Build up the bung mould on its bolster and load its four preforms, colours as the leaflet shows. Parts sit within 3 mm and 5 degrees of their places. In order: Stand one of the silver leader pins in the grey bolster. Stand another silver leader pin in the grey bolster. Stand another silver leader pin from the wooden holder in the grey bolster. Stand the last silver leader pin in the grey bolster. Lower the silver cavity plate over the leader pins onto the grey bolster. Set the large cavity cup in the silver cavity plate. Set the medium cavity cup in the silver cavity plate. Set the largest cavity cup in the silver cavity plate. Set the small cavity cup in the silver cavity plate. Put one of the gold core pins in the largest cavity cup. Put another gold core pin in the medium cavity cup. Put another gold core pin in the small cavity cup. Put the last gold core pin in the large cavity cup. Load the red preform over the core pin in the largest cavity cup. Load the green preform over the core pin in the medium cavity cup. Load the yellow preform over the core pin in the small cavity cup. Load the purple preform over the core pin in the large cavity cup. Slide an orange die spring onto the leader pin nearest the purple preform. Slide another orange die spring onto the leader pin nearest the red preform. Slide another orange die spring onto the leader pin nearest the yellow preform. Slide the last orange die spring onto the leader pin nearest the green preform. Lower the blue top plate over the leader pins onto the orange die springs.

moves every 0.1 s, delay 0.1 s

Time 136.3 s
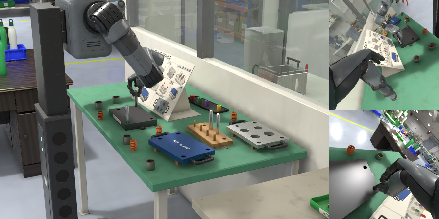C520 R460684830499600508415496553017t517530623i524558624m506569624r487542558e481632728 L444645912500600500436500577096t517513622i529394623m506393625r482393621e369609872

Rm500498500r500499505
Ri500502500m500497500r500500504
Rt501498500i500502500m500499500
R500495499t501496500i500504500m500502500
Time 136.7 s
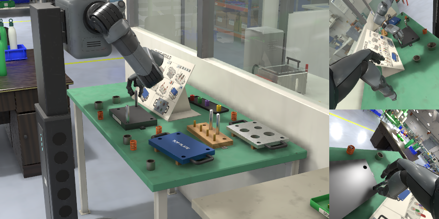C520 R460684830499600507415496553029t516524623i526569624m506571624r487540565e481632728 L444645912500600500436500577096t517513622i529394623m506393625r482393621e369609872

R500488499
R502477499
R505466497
R516470487
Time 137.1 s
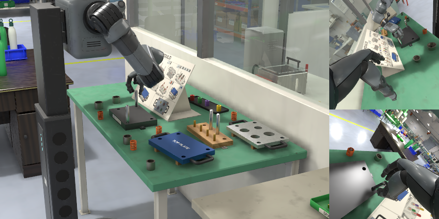C520 R460679830499600508415495553036t517521623i526573624m506573624r487540566e483632727 L444645912500600500436500577096t517513622i529394623m506393625r482393621e369609872

R529484475
R538495467499499501500
R541499465498499501500
R541500466
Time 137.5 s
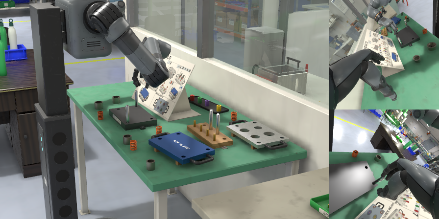C520 R471670821499600507415495553036t517521623i526573624m506573624r487540566e488629719 L444645912500600500436500577096t517513622i529394623m506393625r482393621e369609872

R540500467
R540499466499500500500
R540499466498500500500
R541499466
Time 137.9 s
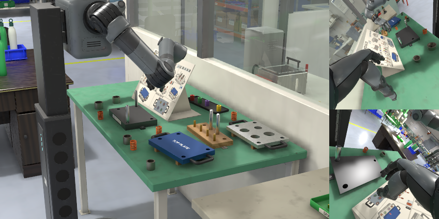C520 R489670806499600506415496553036t517521623i526573624m506573624r487540566e492626707 L444645912500600500436500577096t517513622i529394623m506393625r482393621e370609872

R541500466
R540500467499500500500
R540499467498500499500
R540499467
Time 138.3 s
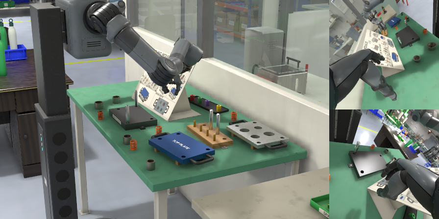C520 R506670791499600505415497553036t517521623i526573624m506573624r487540566e495621698 L444645912500600500436500577096t517513622i529394623m506393625r482393621e369609872

R540499466499500500500
R540500466
R541499466498500500500
R541499467
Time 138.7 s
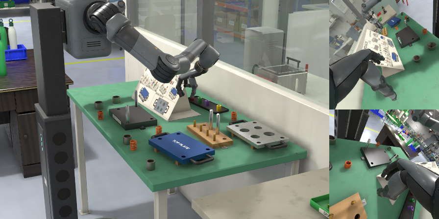C520 R524669777499600503415498553036t517521623i526573624m506573624r487540566e497616693 L444645912500600500436500577096t517513622i529394623m506393625r482393621e369609872

R540499467
R539501468499499500500
R537502469
R526505478498500499500
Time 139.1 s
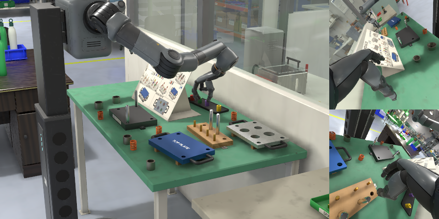C520 R541669762499600502415498552036t517521623i526573624m506573624r487540566e501611693 L444645912500600500436500577096t517513622i529394623m506393625r482393621e369609872

R512508490
R503506498
hold
R499500500
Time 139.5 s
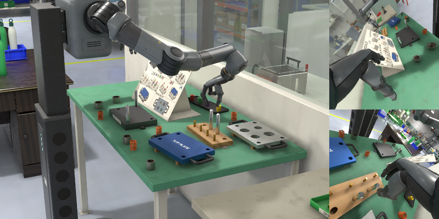C520 R549672756500600500415500552036t517520623i526573624m506573624r487540566e502610695 L444645912500600500436500577096t517513622i529394623m506393625r482393621e369609872

hold
hold
R500503500t500504500i500496500m500496500
R499506500
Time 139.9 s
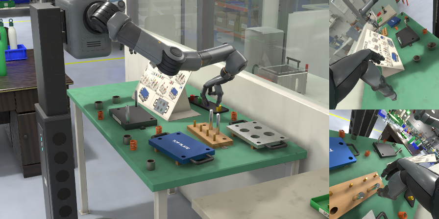C520 R549672756500600500415500552036t517521623i526573624m506573624r487540566e502610695 L444645912500600500436500577096t517513622i529394623m506393625r482393621e369609872

R498512499t500504500i500496500m500496500
R499517499t500503500i500496500m500496500
R499521499i500496500m500496500
R500521500t500503500i500496500m500496500
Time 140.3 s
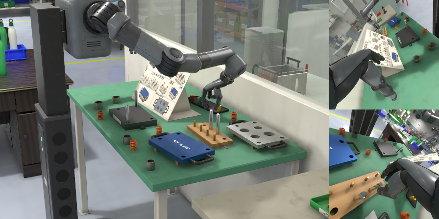C520 R548677756500600500415500552027t517525623i525568624m506568624r487540566e502611696 L444645912500600500436500577096t517513622i529394623m506393625r482393621e369609872

R500516500i500496500m500496500
R500510500t500503500i500496500m500496500
R500505499t500503500i500496500m500496500
Ri500496500m500496500
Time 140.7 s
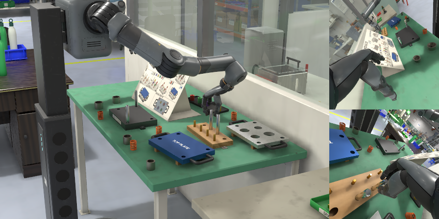C520 R548684756500600500415500552019t517528623i525563624m506563624r487540566e501613699 L444645912500600500436500577096t517513622i529394623m506393625r482393621e369609872

Rt500503500i500496500m500496500
Rt500503500i500496500m500496500
Rt499503500i500496500m500496500
Rt499499500i500495500m500495500
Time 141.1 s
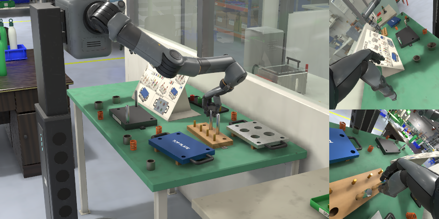C520 R548684756500600500415500552011t517531623i525559625m506558624r487540566e501613699 L444645912500600500436500577096t517513622i529394623m506393625r482393621e369609872

Rt500505499i500498499m500498499
Rt502516495i500494497m500495496r500500498
Rt503526491i499491496m500491495r500500497
Rt503524491i499489496m500490495
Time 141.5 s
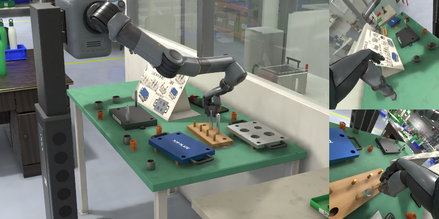C520 R548684756500600500415500552008t517532623i524556624m506556624r487540566e501613699 L444645912500600500436500577096t517513622i529394623m506393625r482393621e369609872

Rt503523491i499488495m500488494r500500497
R500495500i499487495r500500497
R500488500
R498475501r500500497
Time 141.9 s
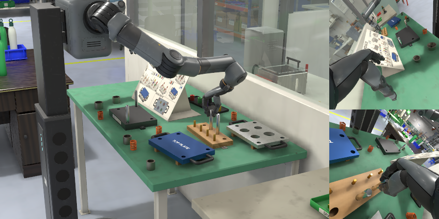C520 R548684756500600500415500552006t517534623i524557624m506557624r487540562e501613699 L444645912500600500436500577096t517513622i529394623m506393625r482393621e369609872

R496463502
R487461508
R475467514r500501498
R465480520
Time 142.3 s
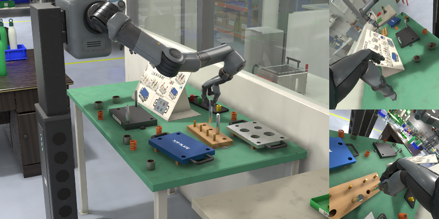C520 R546670758500600500415500552006t517534623i524557624m506557624r487540559e501611693 L444645912500600500436500577096t517513622i529394623m506393625r482393621e370609872

R459492525e492505491
R456500527m500488494r500501499
R455502527
R455503527
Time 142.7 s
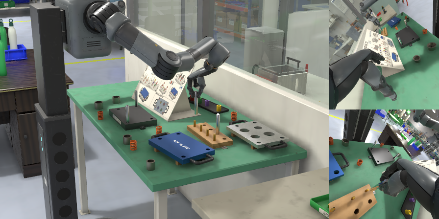C520 R529666768500600500415500552006t517534623i524557624m506557624r487541557e498613689 L444645912500600500436500577096t517513622i529394623m506393625r482393621e370608872

R455503527
R455503527
R455503527
R455503527
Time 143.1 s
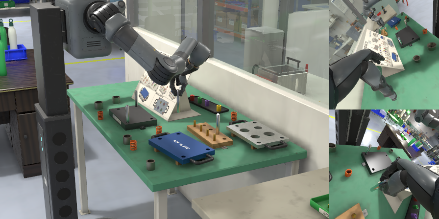C520 R509667779500600500415500553006t517534623i524557624m506556624r487542557e494618690 L444645912500600500436500577096t517513622i529394623m506393625r482393621e370608872

R455503527
R455503526
R455503526
R455503527
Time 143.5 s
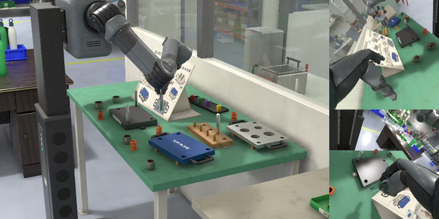C520 R490669791500600500415500552006t517534623i524557624m506556624r487542557e491624696 L444645912500600500436500577096t517513622i529394623m506393625r482393621e369608872

R455502527
R456502527
R456503527
R455503527
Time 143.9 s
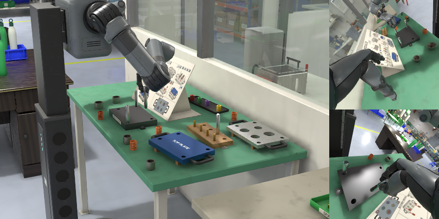C520 R471670803500600500415500552006t517534623i524557624m506556624r487542557e488629705 L444645912500600500436500577096t517513622i529394623m506393625r482393621e369608872

R455503526
R455503526
R456503526501501501500
R463504522
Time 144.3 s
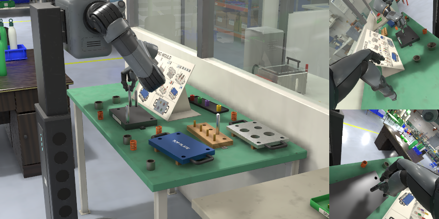C520 R451672814500600500415500552006t517534623i524557624m506556624r487542557e483633717 L444645912500600500436500577096t517513622i529394623m506393625r482393621e369608872

R473507516501500500500
R485508508
R494506503
R500503500
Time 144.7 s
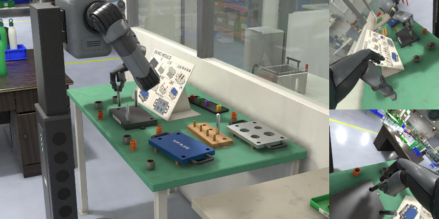C520 R439675822499600500415499553006t517534623i524557624m506556624r487542557e478635725 L444645912500600500436500577096t517513622i529394623m506393625r482393621e369608872

hold
hold
hold
R500500500
R500502499501500501500
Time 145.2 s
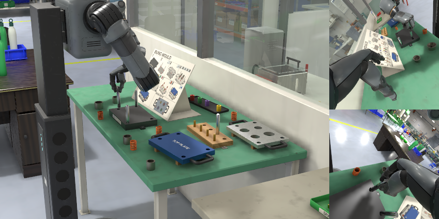C520 R439676822499600501415499553006t517534623i524557624m506556624r487542557e478635724 L444645912500600500436500577096t517513622i529394623m506393625r482393621e370608872

R500504499502500502500
R500504499502500502500e495504496
R500505499
R500505500
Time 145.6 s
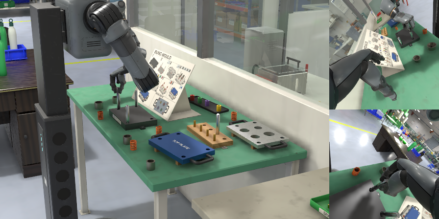C520 R439678822497600503415496553006t517534623i524557624m506556624r487542557e476636723 L444645912500600500436500577096t517513622i529394623m506393625r482393621e370608872

R500505500
R500505500
R500505499
R500504499
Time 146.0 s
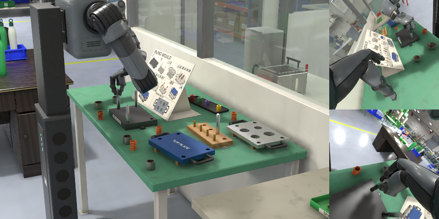C520 R439680822497600503415496553006t517534623i524557624m506556624r487542557e476637723 L444645912500600500436500577096t517513622i529394623m506393625r482393621e369609872

R500504500
R500505500
R500505500
R500505499
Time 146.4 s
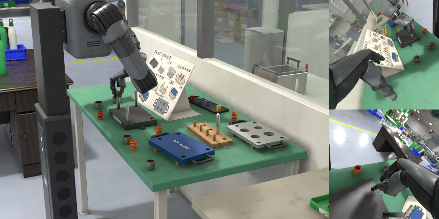C520 R439682822497600503415496553006t517534623i524557624m506556624r487542557e475637723 L444645912500600500436500577096t517513622i529394623m506393625r482393621e369609872

R500504499
R500504500
R500504500
hold
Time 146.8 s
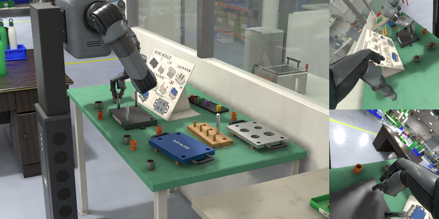C520 R439684821497600503415496553006t517534623i524557624m506556624r487542557e475637722 L444645912500600500436500577096t517513622i529394623m506393625r482393621e369609872

hold
Rt501514495i499491496m500492496r500501500
R500500500t500503499i500498499m500498499r500501500
Rt500499500i500501500m500501500r500499500
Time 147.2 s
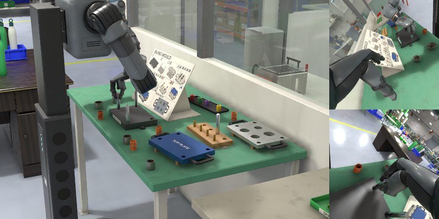C520 R439685821497600503415496553006t517534623i524557624m506556624r486542557e475637723 L444645912500600500436500577096t517513622i529394623m506393625r482393621e369608872

Rt500499500i500502500m500502500r500499500
Rt500499500i500502500m500502500
Rt500498500i500502500m500502500
Rt500493500i501508500m500509500r500500502
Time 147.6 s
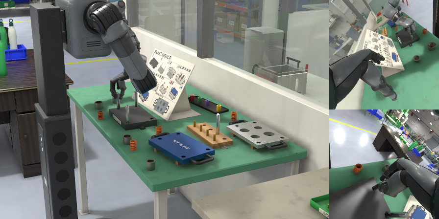C520 R439685822497600503415496553012t517531623i525560624m506559624r487542557e475637723 L444645912500600500436500577096t517513622i529394623m506393625r482393621e369609872

Rt500490500i501512500m500513500r500499505
Rt500494500i501509500m500509500r500498506
Rr500499506
Rr500500505
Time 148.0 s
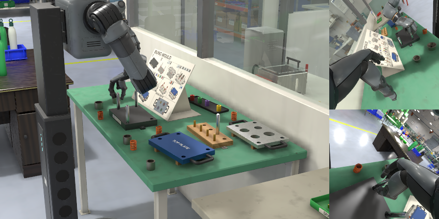C520 R439685822497600503415496553030t517524623i526570624m506570624r487540562e475637723 L444645912500600500436500577096t517513622i529394623m506393625r482393621e369609872

Rt500500501
R500495499t500496501i500503500m500503500
R500489499
R502478499
